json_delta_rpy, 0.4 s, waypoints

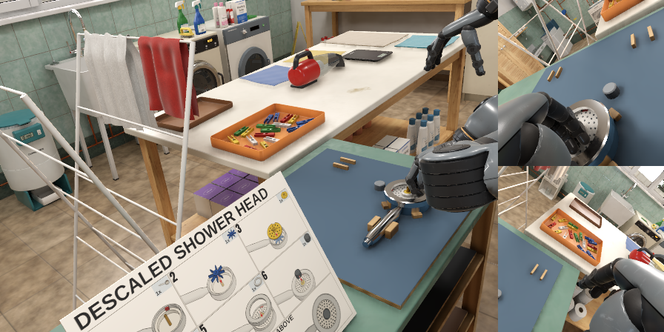R 505 11 314, 0 0 -100, 100 0 0, 96, tips 17 -13 122, 29 106 123, 6 107 125, -18 107 121. L 476 146 57, 5 4 -100, -76 -65 -6, 30, tips 17 -23 124, 26 -70 125, 6 -70 125, -13 -41 66. Base. Camera 40 1001 633, 71 -54 -46, -65 -75 -13

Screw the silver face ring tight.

{"right": {"position": {"x": 0.1, "y": 0.2, "z": -0.1}}, "left": {"position": {"x": 0.1, "y": 0.5, "z": 34.6}, "rotation": {"roll": -2.2, "pitch": 3.0, "yaw": -0.1}, "thumb": {"thumb_x": 0.1, "thumb_y": -0.1, "thumb_z": 0.0}, "index": {"index_x": 0.2, "index_y": -0.1, "index_z": 0.0}, "middle": {"middle_x": 0.0, "middle_y": -0.6, "middle_z": -0.4}, "ring": {"ring_x": 0.0, "ring_y": 0.0, "ring_z": 0.5}}, "base": {"forward": 0.1, "left": 0.0, "turn_left": 0.0}}
